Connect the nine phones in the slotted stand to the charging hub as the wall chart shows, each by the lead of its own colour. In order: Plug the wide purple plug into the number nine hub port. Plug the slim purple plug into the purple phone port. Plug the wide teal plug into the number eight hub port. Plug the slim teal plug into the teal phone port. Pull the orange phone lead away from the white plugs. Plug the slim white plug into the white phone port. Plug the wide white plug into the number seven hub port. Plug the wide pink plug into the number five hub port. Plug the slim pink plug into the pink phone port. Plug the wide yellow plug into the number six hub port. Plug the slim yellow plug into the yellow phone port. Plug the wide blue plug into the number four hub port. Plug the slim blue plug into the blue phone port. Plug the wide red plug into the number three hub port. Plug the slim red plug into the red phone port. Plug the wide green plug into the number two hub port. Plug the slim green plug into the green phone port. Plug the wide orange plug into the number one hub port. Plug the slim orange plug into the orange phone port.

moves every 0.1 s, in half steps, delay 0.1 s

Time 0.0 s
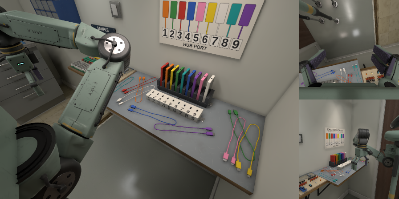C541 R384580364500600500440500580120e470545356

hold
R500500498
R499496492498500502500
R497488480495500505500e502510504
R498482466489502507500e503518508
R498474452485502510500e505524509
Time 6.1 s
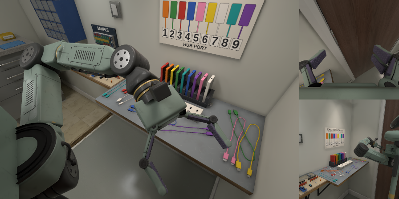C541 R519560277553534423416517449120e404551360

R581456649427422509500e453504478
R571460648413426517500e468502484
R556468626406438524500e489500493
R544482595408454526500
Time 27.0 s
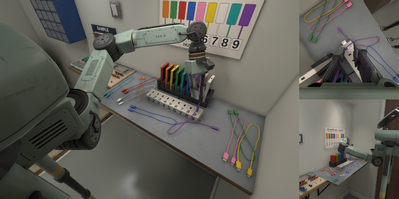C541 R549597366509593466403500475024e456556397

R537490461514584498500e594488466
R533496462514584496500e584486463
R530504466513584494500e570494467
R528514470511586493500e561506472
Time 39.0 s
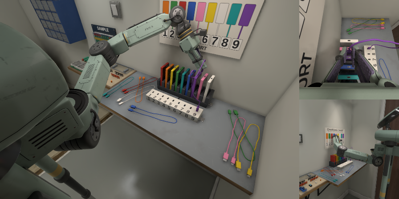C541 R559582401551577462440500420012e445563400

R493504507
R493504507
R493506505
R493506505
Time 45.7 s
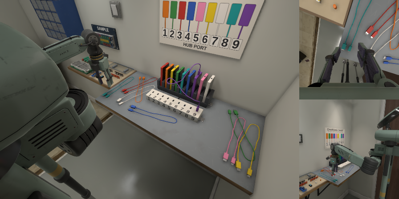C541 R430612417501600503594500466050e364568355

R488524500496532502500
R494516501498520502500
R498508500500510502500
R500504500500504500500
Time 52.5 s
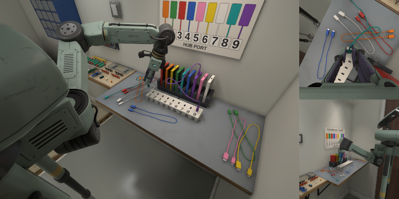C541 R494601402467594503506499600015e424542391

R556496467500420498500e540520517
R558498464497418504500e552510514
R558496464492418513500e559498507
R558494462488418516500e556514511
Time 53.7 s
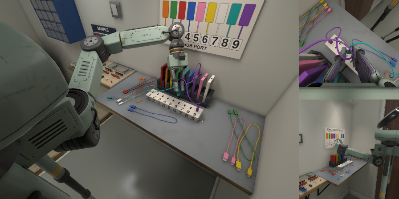C541 R531598380510581443402500483015e438558399

R559494470493420495500
R553498473498426496500e456482489
R542510479499440496500e467492492
R532524484499454496500e479490493
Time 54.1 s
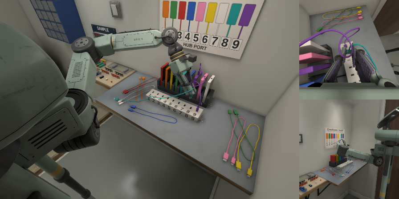C541 R543598373541579454426499433015e429558398

R521544489499470496500e485498496
R511556495500484498500e492508501
R504550498e497514504
R500534500502498500500e496508502
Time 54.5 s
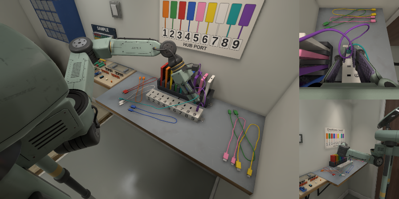C541 R547607371550577462440499420015e426558397

R498516500e498504500
R498506500
hold
hold
hold
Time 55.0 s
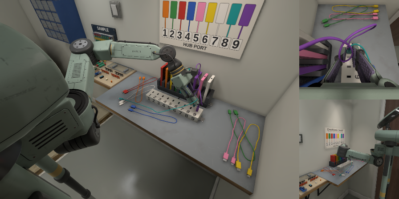C541 R547611371550578463440500420015e426560398

hold
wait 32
R496502502
R493504505
R491504507
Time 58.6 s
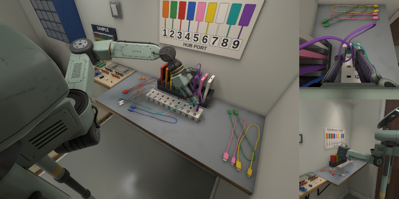C541 R547611372550578463440500420015e425560398

R491504507
R493506505
R495508505
R497508504
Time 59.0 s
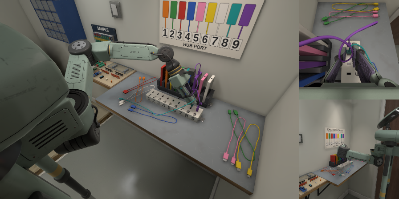C541 R545612373550578463440500420015e424561398

R498508502
R498508500
R500510500
R500510500
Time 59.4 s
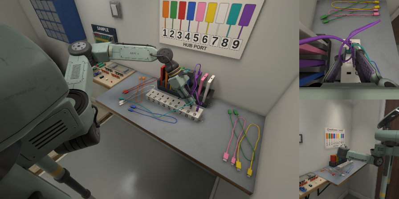C541 R544614373550578463440500420015e423562398

R500510500
R500514500
R500516500
R500518500
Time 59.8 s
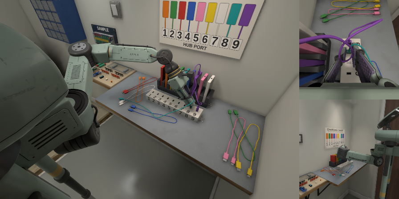C541 R544615373551578463440500420015e423563398

R500522500
R500522500
hold
R500502500
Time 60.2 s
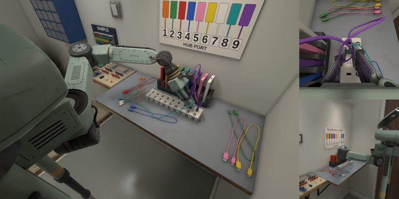C541 R544616373551577462440500420015e423564398

hold
hold
hold
hold
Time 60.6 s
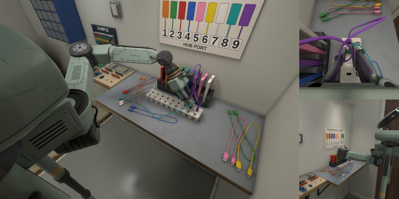C541 R544616373551578462440500420015e423564398

R500502500500500500500
hold
R500506498
R500508498
R500510500
R500512500500500502500
hold
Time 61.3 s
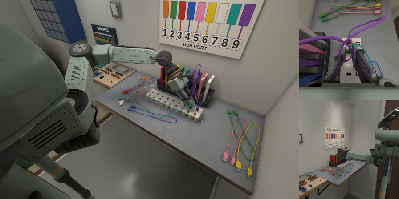C541 R544616373551577462440500420015e423564398

hold
hold
R500508498
R500502498500500502510
R500502498500500502509
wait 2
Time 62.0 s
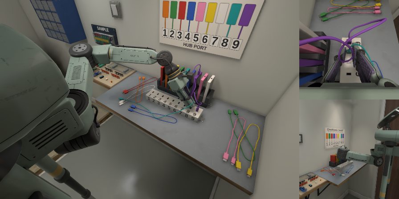C541 R544617373551578463440500420020e423564398

R498496502
R487484510
R472470520
R465458525505500505500
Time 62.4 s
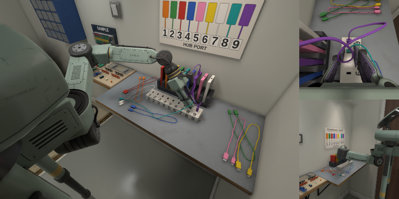C541 R543615374550578463440500420024e422564398

R467452524510500513500
R471440522515500520500
R468434518517500526500e516440484
R466440514515498522500e509468491
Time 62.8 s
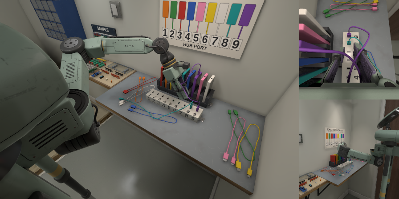C541 R536605379544584468441500419024e419555395

R459450513510496515500e493492495
R438468518510494513500e466494488
R416488523510494515500e445488477
R399506527508494515500e429488467
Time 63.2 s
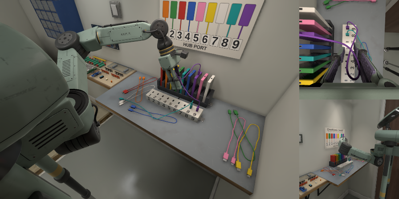C541 R526594383533592477443500418024e416551392

R393520528508492515500
R389528530510492517500
R391532528508492517526
R391536528508492515500e430502454
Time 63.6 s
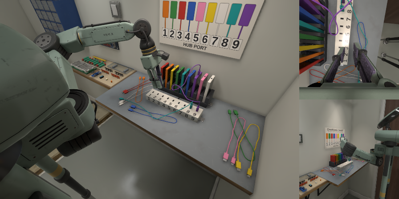C541 R503597389524596486448501415024e400550385

R389538528508492515500e429502448
R389538528508492517500e435504448
R393536528508494517500e443506451
R397536527506494515500e449506450
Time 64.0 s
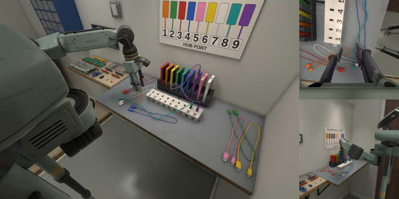C541 R480605395514599493453500412044e385551374

R404536524506492515500
R422536520506492513500
R441534515505494511500
R465532510503496510500
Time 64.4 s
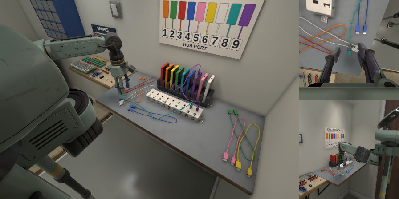C541 R460612400505600498458500409050e375553364

R485526506503498508500
hold
R498504500
hold
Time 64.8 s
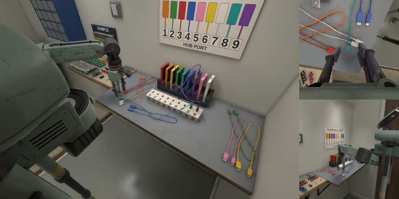C541 R455618402500600500460500408050e373554363

hold
R502500500
hold
hold
hold
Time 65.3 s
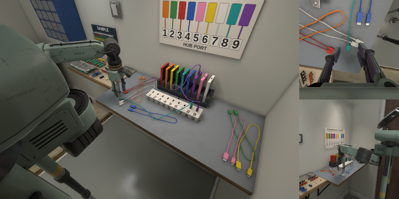C541 R455618401499600500460500408050e373554363

R485512510500504500469
R472524518500506498500
R468538518e482522488
R474544515500502500500
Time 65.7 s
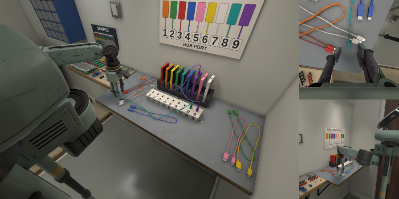C541 R451621404500600500457500410043e372556362

R481540510
R491534505
R509520495
R530508486
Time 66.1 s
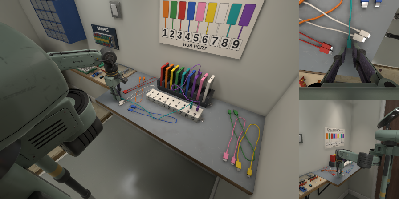C541 R448630406500600500457500410019e370561361

R536502483
R532500484
R519500492
R508498497
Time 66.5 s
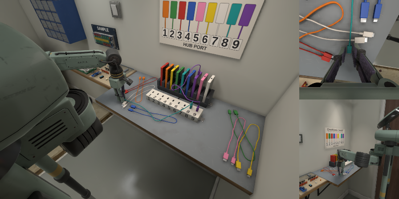C541 R455630402500600500457500410019e372560365

hold
hold
R498500500500500500490
hold
R500500500
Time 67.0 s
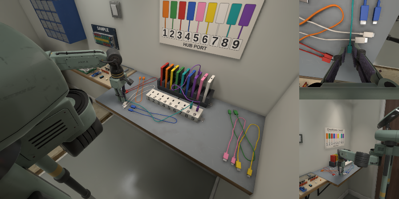C541 R455630402500600500457500410017e373560366

hold
hold
hold
R500482500500506498500
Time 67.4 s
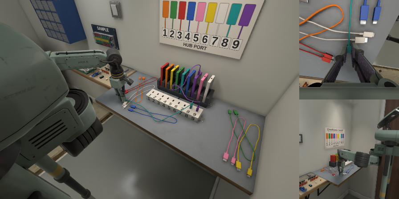C541 R455630402500600500457500410012e373560366

R500466500499516496500e495490489
R502458498495532493500e493500491
R510460497490550487500e494516499
R527468491486566486500
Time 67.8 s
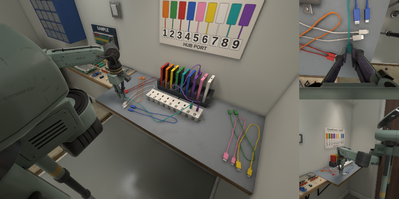C541 R455622402504600497442500419012e372560364

R544476484482576486500
R556486481480578488500
R558490481479576491500
R560490478477578493500e570522572
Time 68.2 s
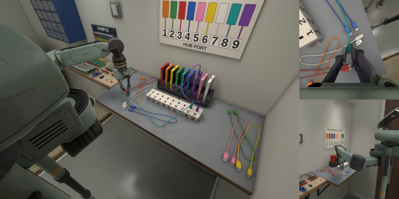C541 R465618399508598480407500462012e376567372

R558490479477576497500e583490566
R560490478478578501500e594462561
R556490479478574503500e601454552
R550490482480568504500e600454542
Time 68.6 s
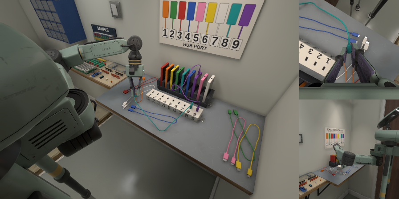C541 R479615393489592462403499526012e400563389

R545492486485558506500e593464533
R537506493489544505500e576488527
R530522500492532503500e561508522
R521530507496518502500e540502513
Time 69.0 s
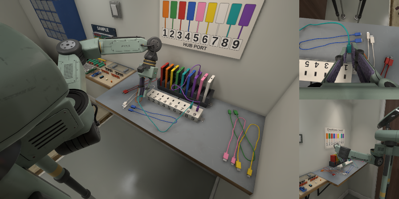C541 R487616392473587459417500555012e414559394

R513526510500506500500e525488503
R510512513e516486500
R510498515e512492500
R510488515
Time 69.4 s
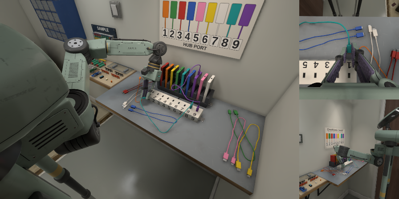C541 R490620394470587460420500560012e421558396

R510484515500500500500
R512486515
R512490513
R505494507
